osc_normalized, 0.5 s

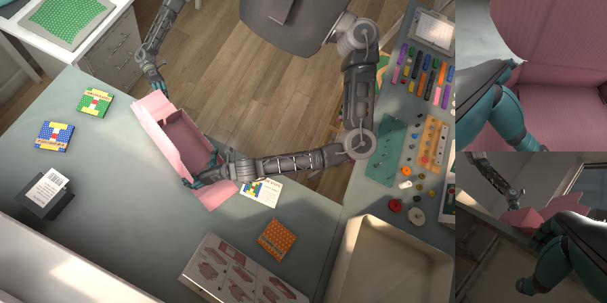R 366 -297 724, 48 68 -56, 30 47 83, 55, tips 15 12 124, 21 82 125, 4 82 125, -12 83 122. L 558 16 826, -34 -66 -67, -94 22 25, 96, tips 18 37 105, 21 -130 107, 4 -130 108, -13 -131 104. Base. Camera 831 167 1814, -36 -8 -93, -53 84 13

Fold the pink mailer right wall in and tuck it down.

[0.065, 0.177, 0.162, 0.002, -0.003, 0.014, -0.15, 0.000, 0.000, 0.000, 0.000, 0.000, 0.000, 0.000, 0.000, 0.000, 0.000, 0.000, 0.000, 0.000, 0.000, 0.000, 0.000, 0.000, 0.000, -1.00, 0.000, 0.000, 0.000, 0.000, 0.000, 0.000, 0.000, 0.000, 0.000, 0.000, 0.000, 0.000, 0.000, 0.000, 0.000]
